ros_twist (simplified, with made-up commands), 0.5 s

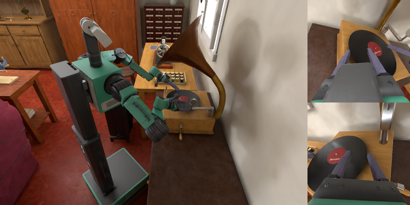R 497 -279 907, 86 -23 -45, -40 -85 -33, 55. L 607 -101 911, 31 -84 -46, -71 -52 47, 55. Camera -272 -815 1657, 52 59 -62, 75 -67 0

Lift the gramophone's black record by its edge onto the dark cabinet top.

right_twist: {linear: {x: -0.001, y: 0.000, z: 0.029}, angular: {x: 0.00, y: 0.00, z: 0.00}}
right_gripper: {position: 0.054}
left_twist: {linear: {x: -0.001, y: -0.002, z: 0.029}, angular: {x: -0.01, y: 0.00, z: 0.00}}
left_gripper: {position: 0.054}
